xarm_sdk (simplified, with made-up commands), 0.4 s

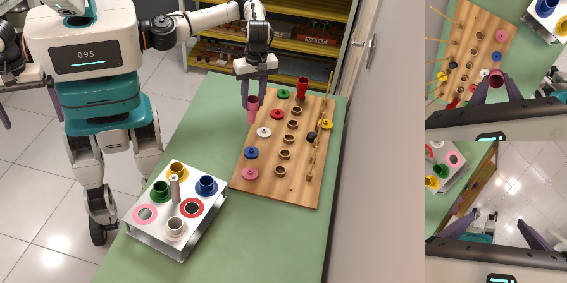R 341 -151 317, 0 0 -100, 0 -100 0, 128. L 279 490 206, 0 1 -100, 4 -100 -1, 43. Base. Camera 1232 155 1055, -68 14 -72, 21 98 -1
right.set_servo_cartesian([340.8, -150.5, 316.5, 179.9, 0.0, 0.0])
right.set_gripper_position(850)
left.set_servo_cartesian([279.2, 490.3, 205.6, -179.6, 0.1, 2.4])
left.set_gripper_position(282)
base.move(0.0, 0.0, 0.0)

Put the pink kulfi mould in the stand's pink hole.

right.set_servo_cartesian([341.0, -150.6, 316.4, 180.0, 0.0, 0.0])
left.set_servo_cartesian([328.8, 399.5, 208.7, -180.0, 0.0, 2.4])
left.set_gripper_position(260)
